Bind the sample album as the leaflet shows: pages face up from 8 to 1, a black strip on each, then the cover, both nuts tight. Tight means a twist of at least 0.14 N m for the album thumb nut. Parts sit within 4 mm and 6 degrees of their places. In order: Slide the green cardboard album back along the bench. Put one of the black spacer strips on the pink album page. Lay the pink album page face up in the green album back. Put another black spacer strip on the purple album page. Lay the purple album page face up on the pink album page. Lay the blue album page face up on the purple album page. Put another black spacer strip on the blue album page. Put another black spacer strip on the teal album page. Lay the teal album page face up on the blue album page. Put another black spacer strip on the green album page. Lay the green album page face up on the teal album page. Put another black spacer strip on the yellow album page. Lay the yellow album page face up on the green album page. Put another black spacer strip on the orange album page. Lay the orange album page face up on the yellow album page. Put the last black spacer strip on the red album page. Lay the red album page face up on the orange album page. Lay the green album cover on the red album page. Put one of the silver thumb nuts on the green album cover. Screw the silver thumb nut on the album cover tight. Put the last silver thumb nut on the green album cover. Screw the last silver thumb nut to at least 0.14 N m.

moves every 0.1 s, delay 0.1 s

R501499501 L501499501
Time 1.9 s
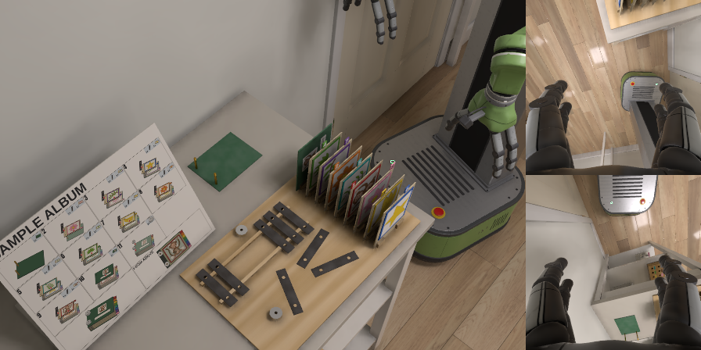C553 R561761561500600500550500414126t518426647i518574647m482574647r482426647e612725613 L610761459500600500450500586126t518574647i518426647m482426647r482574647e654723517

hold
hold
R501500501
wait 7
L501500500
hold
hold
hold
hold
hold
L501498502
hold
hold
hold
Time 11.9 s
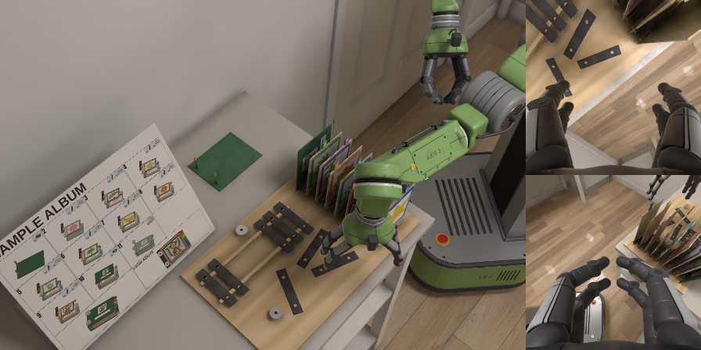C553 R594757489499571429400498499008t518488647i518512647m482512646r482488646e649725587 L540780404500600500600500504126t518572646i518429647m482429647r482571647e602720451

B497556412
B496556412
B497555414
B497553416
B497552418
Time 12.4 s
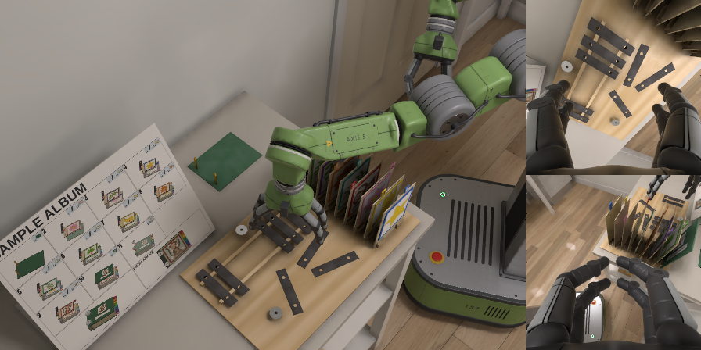C553 R582757488478571433405498530008t518488647i518512647m482512646r482488646e664725564 L504780424500600500596500473126t518572646i518429647m482429647r482571647e577720449

B496550421
B497547425
B497544430
B497540436
B497536443
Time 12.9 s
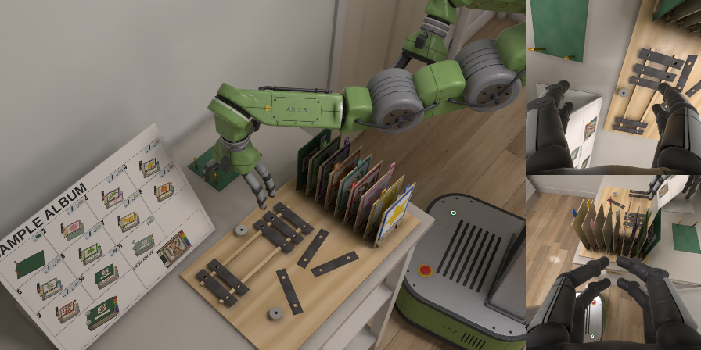C553 R571757490460571442417498555008t518488647i518512647m482512646r482488646e672725541 L479780450500600500585500447126t518572646i518429647m482429647r482571647e556720454

B497532450
B497527457
B497522464
B498517472
B498513481
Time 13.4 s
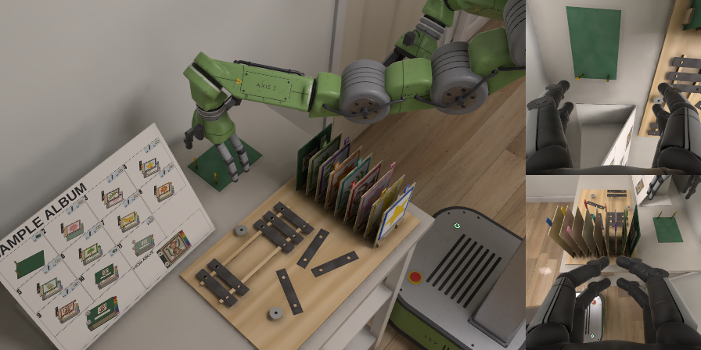C553 R565757493450571450427498569008t518488647i518512647m482512646r482488646e673725526 L467780469500600500574500433126t518572646i518429647m482429647r482571647e545720461

B499507489
hold
hold
hold
R502501500 L502500500
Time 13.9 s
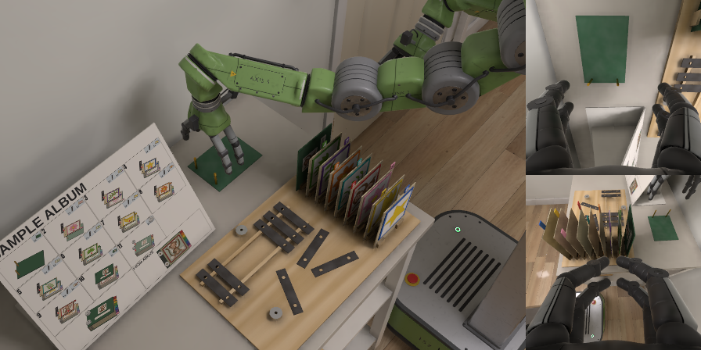C553 R564757494449571451430498571008t518488647i518512647m482512646r482488646e673725522 L465780474500600500572500430126t518572646i518429647m482429647r482571647e542720462

R501508499e498508500 L501507499e499507500
R501516499e499517500 L501516499e499516500
R501523499e499523500 L501523499e499522500
R501522500e499523500 L501522500e499522500
R501519501e499521500 L502518501e499521500
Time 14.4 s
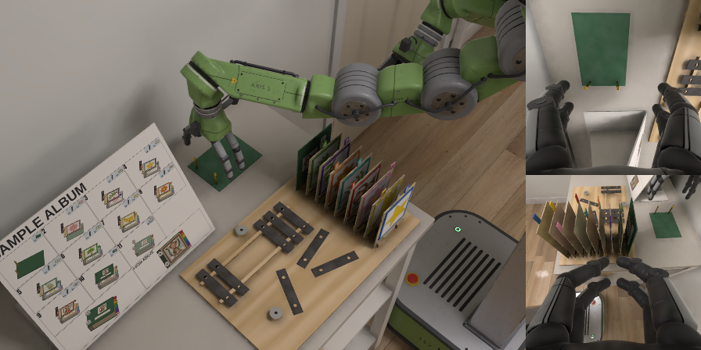C553 R564763493449571452430498571008t518488647i518512647m482512646r482488646e673731522 L466786474500600500572500430126t518572646i518429647m482429647r482571647e542726462

R502511501e499514500 L502510501e499514500
hold
hold
hold
hold
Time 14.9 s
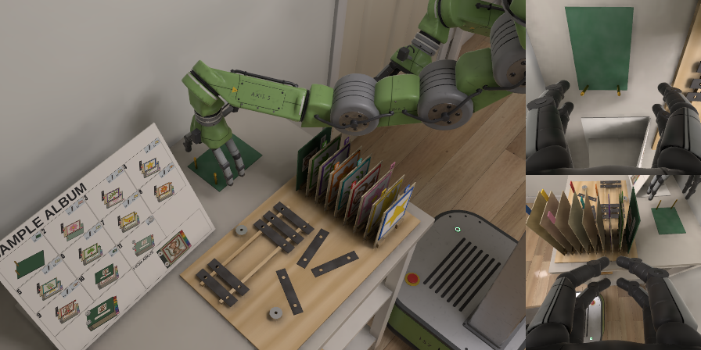C553 R564768494448571451430498571008t518488647i518512647m482512646r482488646e673736522 L465791474500600500572500430126t518572646i518429647m482429647r482571647e542732462

R501500500
L503501505
L507505515
L510509524500499500500
L512510528
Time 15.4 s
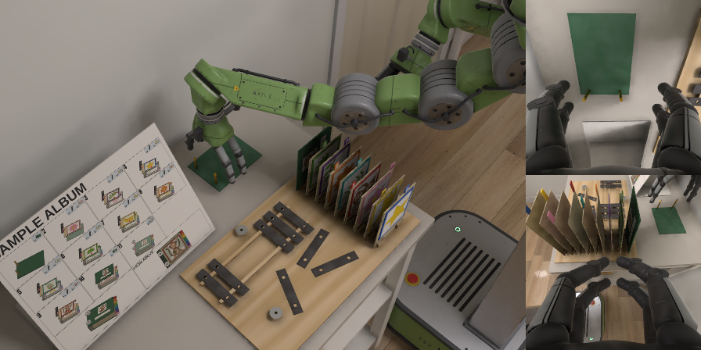C553 R564768494449571451430498571008t518488647i518512647m482512646r482488646e673736522 L467793478500600500572500431126t518572646i518429647m482429647r482571647e543733463

L511509525500499500500
L509507520
L506504514
L504502507
L502500503
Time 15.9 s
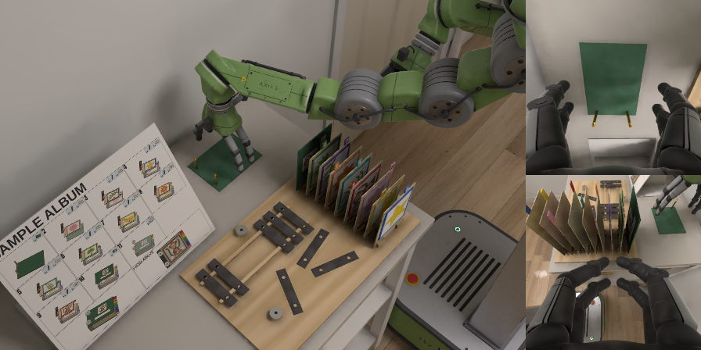C553 R564768494449571451430498571008t518488647i518512647m482512646r482488646e673736522 L471797488500600500573500432126t518572646i518429647m482429647r482571647e545735468

hold
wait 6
L502498500
hold
hold
hold
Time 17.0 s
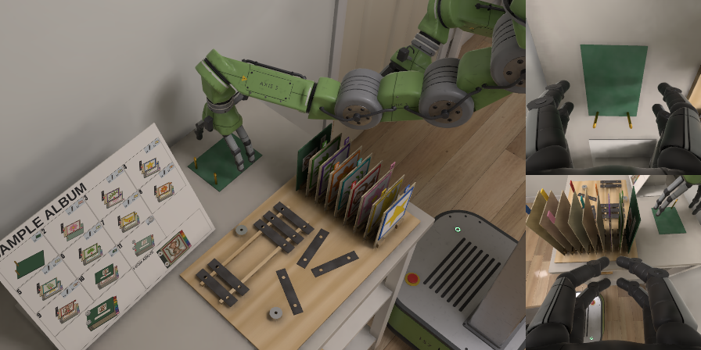C553 R564768494449571451430498571008t518488647i518512647m482512646r482488646e673736522 L471797489500600500573500431126t518572646i518429647m482429647r482571647e546735468

L501502501
L501505501500499500500
L502510500
L502514500
L502517500
L501516500
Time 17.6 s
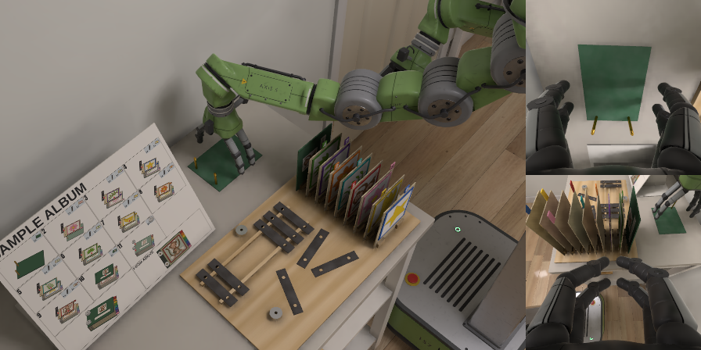C553 R564768494449571451430498571008t518488647i518512647m482512646r482488646e673736522 L471801489500600500573500432126t518572646i518429647m482429647r482571647e545736469

L502513500
L502508500
L501505501
L501503501
hold
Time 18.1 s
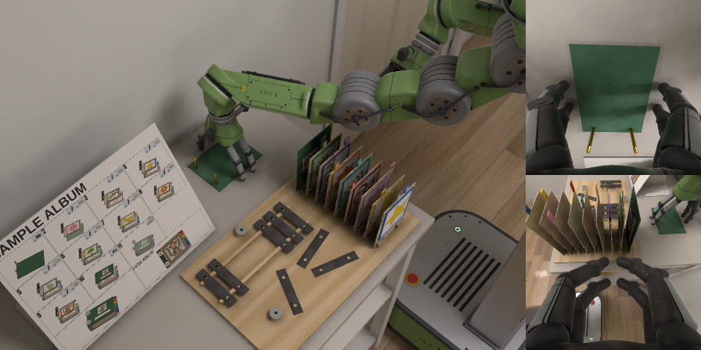C553 R564768494449571451430498571008t518488647i518512647m482512646r482488646e673736522 L471808489500600500573500432126t518572646i518429647m482429647r482571647e545736469

L502501499i500499500m500499500
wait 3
Lt500496500i500503500m500503500r500497500
L502500500t500491500i500508500m500508500r500492500
Lt500494501i500502501m500502501r500498501
Lt500495501i500508502m500508502r500492502
Lt500492502i500513503m500513503r500487503
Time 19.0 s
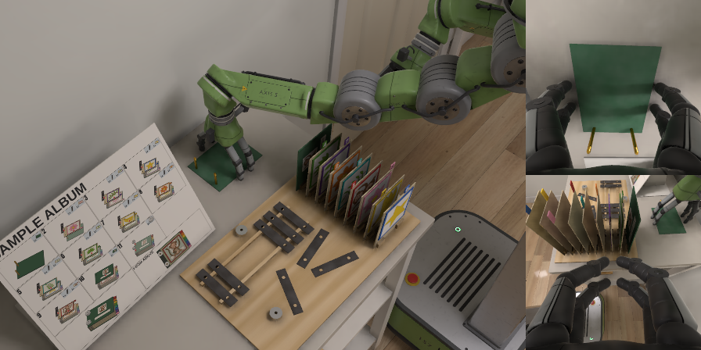C553 R564768494449571451430498571008t518488647i518512647m482512646r482488646e673736522 L471808489500600500573500432117t518566646i518433647m482433647r482567647e545736469

Lt500491502i500516503m500516503r500484503
Lt500494501i500511502m500510502r500489502
L505503501500499499500t500498500i500504500m500504500r500495500
L508503502500498499500
L512503505500497500500
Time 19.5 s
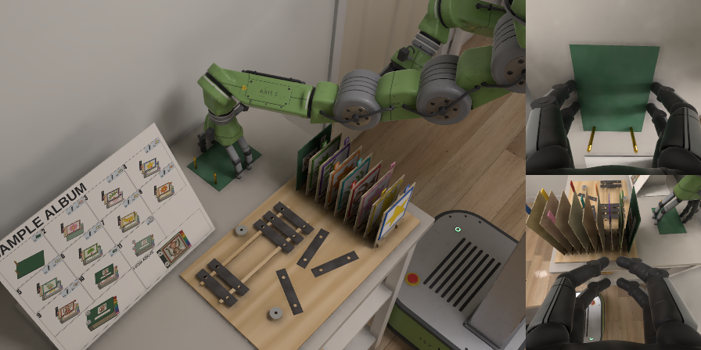C553 R564768494449571451430498571008t518488647i518512647m482512646r482488646e673736522 L471807489500600500574500432106t518561648i518439648m482439649r482561648e545736469

L516503508500496500500i500505501m500505501
L518502509500495499500r500496501
L519502509500495499500
L518502509500495500500
L518503510500494500500
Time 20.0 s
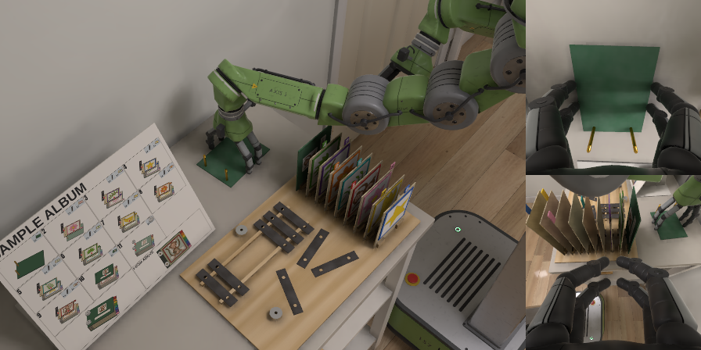C553 R564768494449571451430498571008t518488647i518512647m482512646r482488646e673736522 L477807493500600500578500438106t518561648i518439648m482439648r482561648e551741470

L518503509500494499500i500504501m500504501
L518503509500495499500
L518503509500495499500
L517502509500495499500i500505501
L514502507500496499500
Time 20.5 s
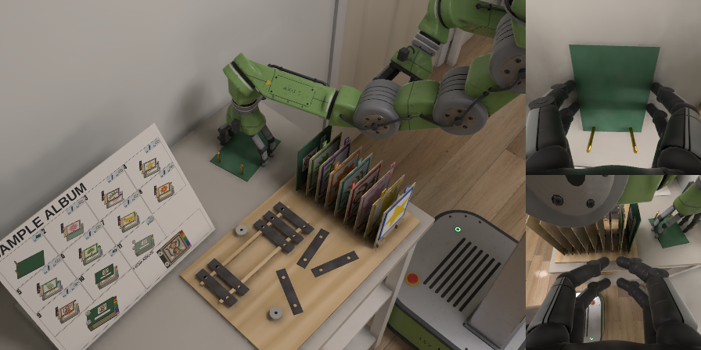C553 R564768494449571451430498571008t518488647i518512647m482512646r482488646e673736522 L485807498500600500584500446106t518561648i518438648m482439648r482561648e559746471

L510503505500497500500i500504501m500503501r500497501
Lt500499500i500501500m500501500r500499500
L505503501t500501500i500499500m500499500r500501500
Lt500502500i500498500m500499500
Lt500503500i500498500m500498500r500503500
Lt500503500i500498500m500498500r500504500
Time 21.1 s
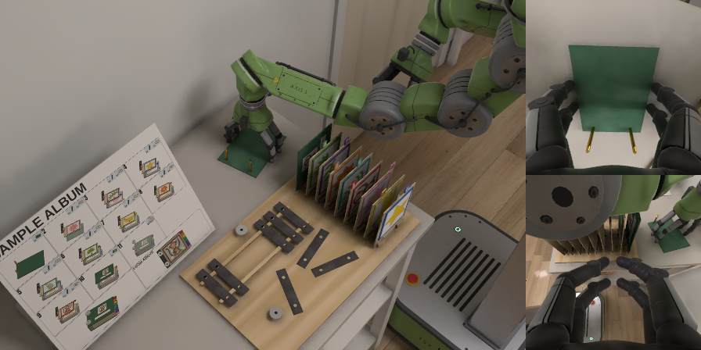C553 R564768494449571451430498571008t518488647i518512647m482512646r482488646e673736522 L488807499500600499586500449111t518563647i518436648m482436648r482562648e560746471

L503502500t500506500i500495500m500495500r500507500
Li500493500m500494500r500508500
Lt500504499i500492499m500495499r500508499
Li500494499m500496499r500505499
Li500496498m500496498r500503498
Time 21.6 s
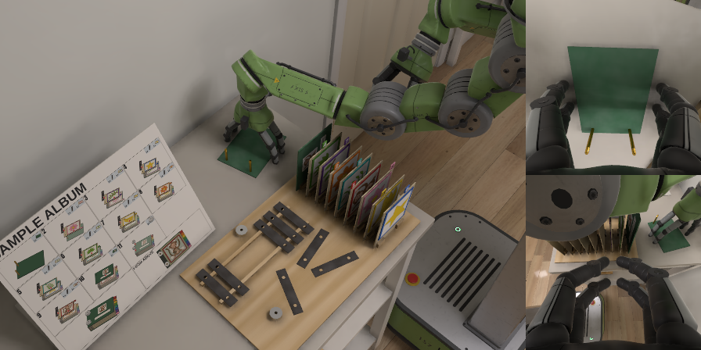C553 R564768494449571451430498571008t518488647i518512647m482512646r482488646e673736522 L489808499500600500586500449126t518569647i518427647m482429647r482572647e560747471

L501498500m500497499
L501494500i500499499m500498499r500501499
L501488500i500502500m500501500r500499500
L502484500t500495501i500508503m500508502r500492503
L501481500t501500500i500504501m500503500r500497501
